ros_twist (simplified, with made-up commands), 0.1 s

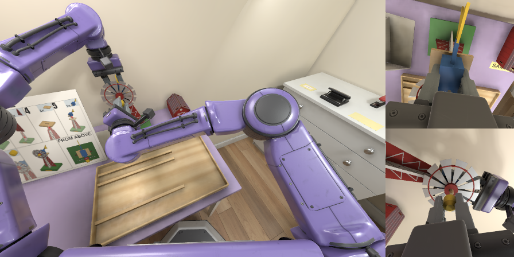R 510 247 227, 92 39 -4, -16 45 88, 21. L 605 289 230, 0 -1 -100, 39 -92 0, 33. Base. Camera 129 -2 515, 67 -2 -74, -3 -100 0

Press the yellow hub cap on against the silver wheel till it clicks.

right_twist: {linear: {x: 0.013, y: 0.005, z: 0.002}, angular: {x: 0.00, y: 0.00, z: 0.00}}
right_gripper: {position: 0.000}
left_twist: {linear: {x: 0.000, y: 0.000, z: 0.000}, angular: {x: 0.00, y: 0.00, z: 0.00}}
left_gripper: {position: 0.023}
cmd_vel: {linear: {x: 0.000, y: 0.000}, angular: {z: 0.00}}
